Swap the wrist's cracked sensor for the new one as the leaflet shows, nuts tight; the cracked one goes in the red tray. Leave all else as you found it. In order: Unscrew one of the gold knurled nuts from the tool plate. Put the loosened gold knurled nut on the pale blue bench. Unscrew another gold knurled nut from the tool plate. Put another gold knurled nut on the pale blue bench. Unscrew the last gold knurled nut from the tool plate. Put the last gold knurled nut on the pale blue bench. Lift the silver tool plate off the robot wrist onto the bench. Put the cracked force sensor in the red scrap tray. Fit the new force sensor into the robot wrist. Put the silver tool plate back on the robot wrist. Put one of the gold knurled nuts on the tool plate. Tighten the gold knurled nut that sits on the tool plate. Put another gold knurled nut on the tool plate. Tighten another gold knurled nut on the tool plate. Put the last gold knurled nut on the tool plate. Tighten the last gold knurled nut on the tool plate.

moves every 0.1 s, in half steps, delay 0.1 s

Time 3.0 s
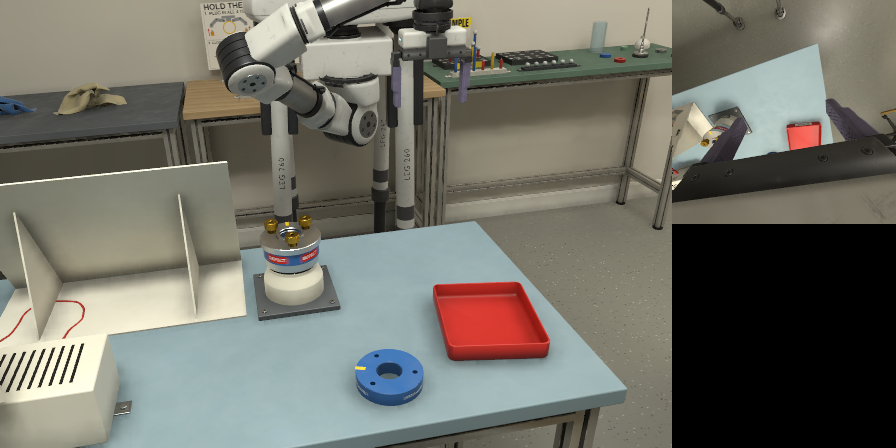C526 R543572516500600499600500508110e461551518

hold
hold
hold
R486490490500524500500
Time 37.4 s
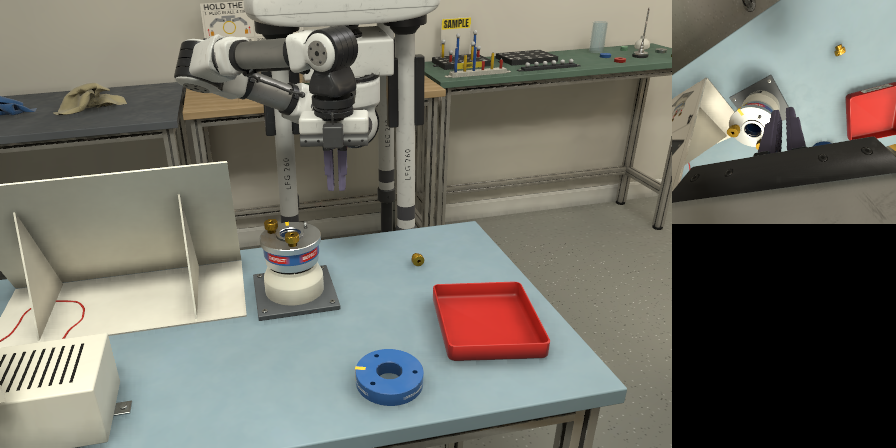C526 R498598485500600500600500492008e434556546

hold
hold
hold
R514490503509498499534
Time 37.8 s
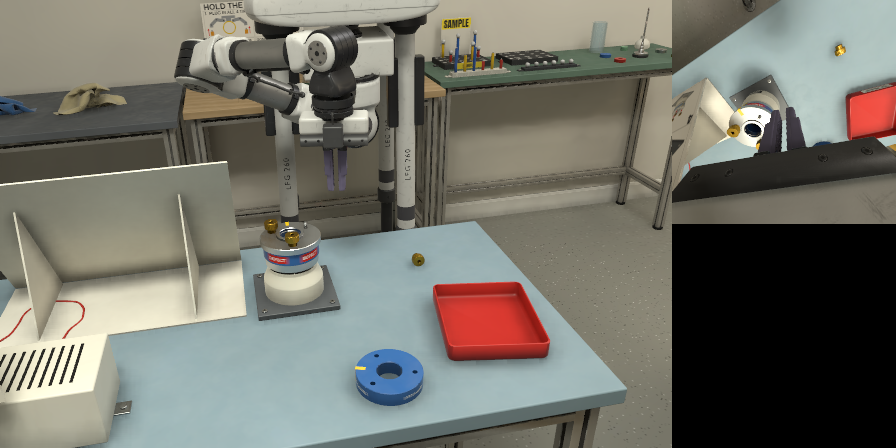C526 R498598485500600500600500492008e434556546

R530482507518498498500
R548486512528496499500
R557494515532494498500
R562498515535492499500
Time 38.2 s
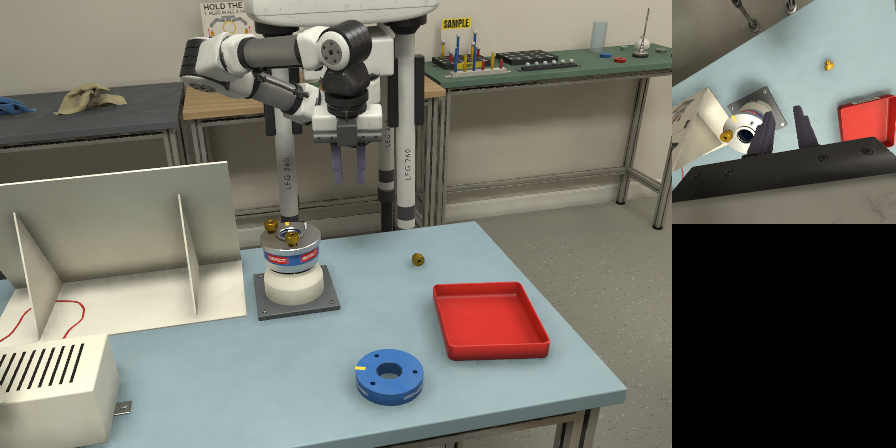C526 R507596487501598518600500495041e441555536

R562498515538492499500e554496432
R563496516539492501500e557498434
R563496516538494499500e559504436
R562502515536492500500
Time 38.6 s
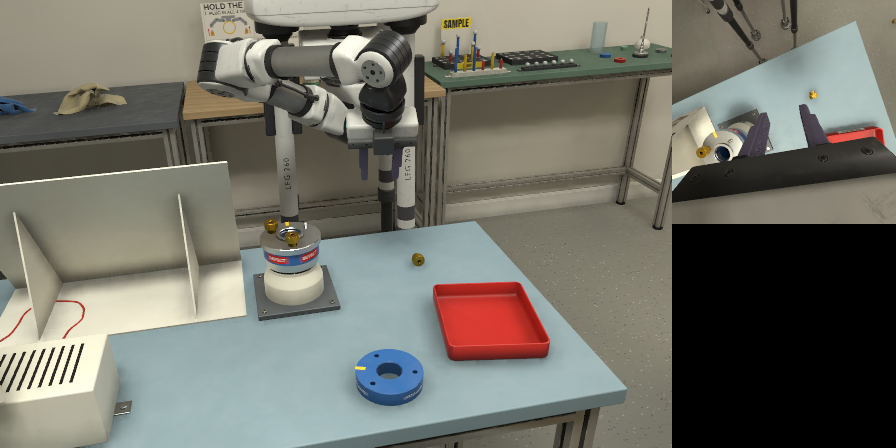C526 R520595491499590544600500501042e452554522

R559512514537492502500
R559536514537490502500
R554562513533488503500e551552439
R537588509523486502500e538558449
